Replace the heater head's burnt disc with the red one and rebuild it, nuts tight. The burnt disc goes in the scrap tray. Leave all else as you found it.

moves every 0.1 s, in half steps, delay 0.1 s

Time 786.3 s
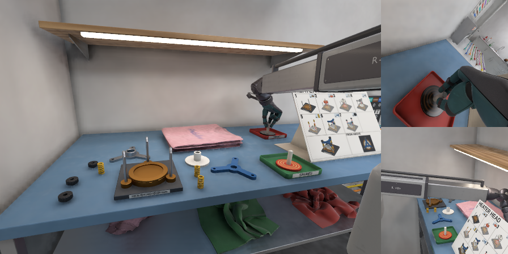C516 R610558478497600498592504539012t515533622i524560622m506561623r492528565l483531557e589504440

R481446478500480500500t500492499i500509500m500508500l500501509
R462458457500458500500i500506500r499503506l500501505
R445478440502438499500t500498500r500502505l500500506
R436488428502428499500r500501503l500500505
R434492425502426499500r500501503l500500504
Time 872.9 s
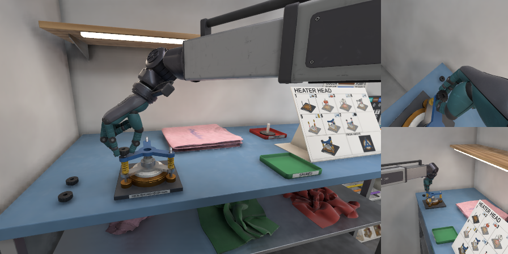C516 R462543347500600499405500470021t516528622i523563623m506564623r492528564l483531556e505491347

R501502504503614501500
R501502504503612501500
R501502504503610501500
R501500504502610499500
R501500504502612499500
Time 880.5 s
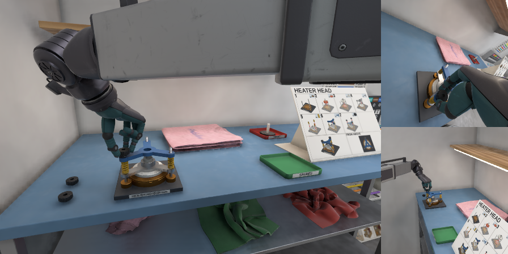C516 R462543348498600500556501583020t515529622i524563623m507566623r492528564l483531556e474491314

R503498503499572496500
hold
hold
hold
Rt501510497i499495499m500495498r500500499
R503498501498496501500t500501500i500499500m500499500r500500499
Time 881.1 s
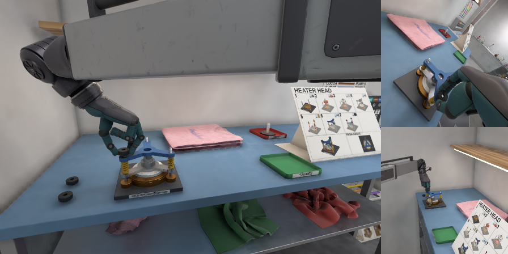C516 R462543348500600500590500543020t515529622i524563623m507566623r492528564l483531556e462491323

Rt500499500i500501500m500501500r499500500
R503498501500498500500r499500500
Ri500501500m500501500r500500499
R501500502500492500500t500500499i500501500m500502500r500500499
R501498502500452500500t500496500i500505500m500505500
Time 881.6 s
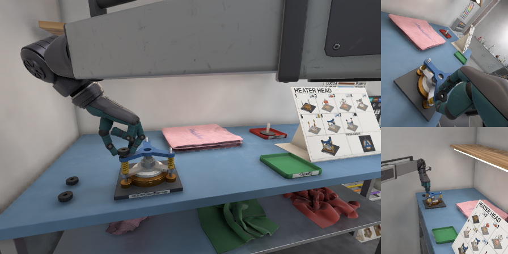C516 R462543348500600500590500545024t515527623i524565623m507567623r492528565l483531556e463491323

R501496502500410500500t499495500i499506500r500500503l500499504
R503496501501390502500t500497500r499502509l500500508
R503498501501384502500l500500506
R502498499501384502500t500501500r500501504l499502509
R501498502501384502500r500501503
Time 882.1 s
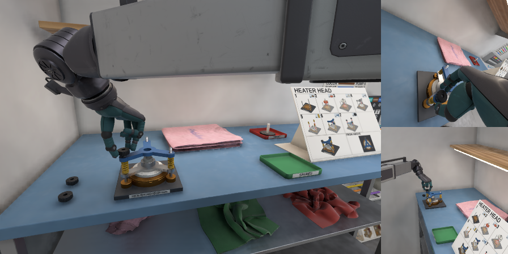C516 R462543348500600499533501594034t515523622i523571623m507572623r492530572l483530563e480490312

R503500501501384502500r500501503
R503500501501384504500r500501503
R503498501501386504500r500501502l500501502
R503498503500390504500
R503498503499390503500l501501502
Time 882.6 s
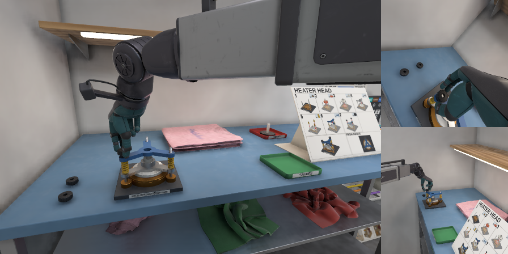C516 R462543347501600500433501574033t515524622i523571623m507572623r492531577l482532569e505490317

R504498505499390503500
R504498505499388503500
R503498503497386503500
R501498504497384503500
R501498504496384501500
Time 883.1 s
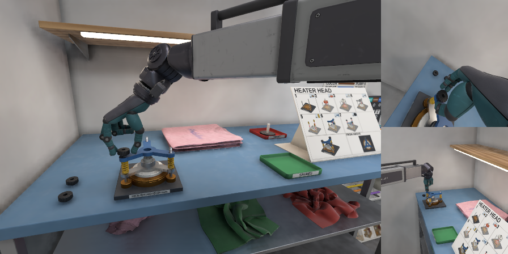C516 R463543347501600501402501481033t515524622i523571623m507572623r492532578l482533570e508490340

R501498504498384501500
R502498506498384501500
R502500506497384499500
R501502504497388499500
R501502504497424499500
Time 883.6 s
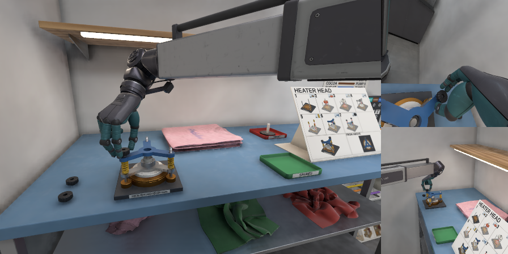C516 R463543347499600501471500404033t515524622i523571623m507572623r492532578l482533570e488491359

R501500504499468496500
hold
hold
Rt500504500i500496500m500497500
Rt500506500i500494500m500495500
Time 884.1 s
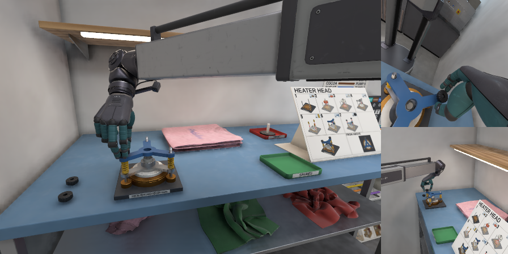C516 R463543347500600500505500400033t515524622i523571623m507572623r492532578l482533570e478491360

Ri500494500m500495500
Rt500502500i500496500m500495500
Rt500504499m500499500
Rt501510497i500496499m500497499r500499497l501499498
Rt501514495i499494498m499495497r500499496l501499496
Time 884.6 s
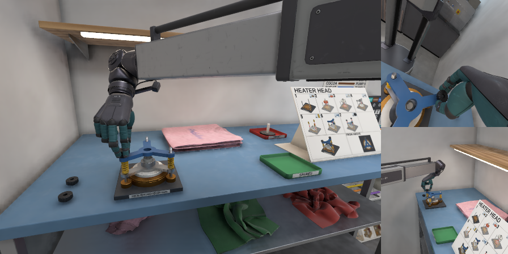C516 R463543347500600500505500400023t515528622i524565623m507567623r492532578l482533570e478491360

Rr500499496
R502498499501518502500t501513496i499493499m500494498r500499496l502499496
R502498499501562502500r500499496l502500496
R502498499500598500500r500499496l501500496
R500498500498614501500t501515495i499492498m499493498r500499496l501499496
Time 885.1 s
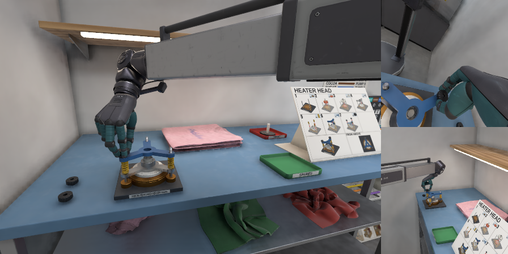C516 R463543347500600500475500403020t515529622i524563623m507566622r492530572l484531564e483491360

R500500500499616503500t502517494m499492497r500499496l500499496
R501500502501616502500t502519494i499491498m499492497r500499496
R501500502501616502500r500499496l500500498
R499500503501616502500r500500496l500501498
R499500503501616502500r500500496
